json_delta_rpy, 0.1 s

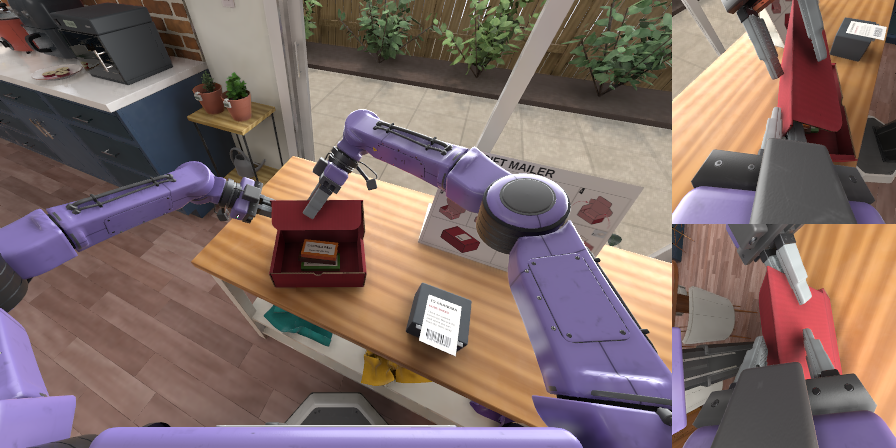R 549 61 204, -38 56 -73, 90 3 -44, 53. L 563 135 169, 7 -84 -54, -98 5 -21, 10. Base. Head 0 50. Camera 126 -1 645, 64 0 -77, 0 -100 0

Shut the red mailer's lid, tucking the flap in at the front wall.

{"right": {"grip": 0.55}, "left": {"grip": 0.53}}
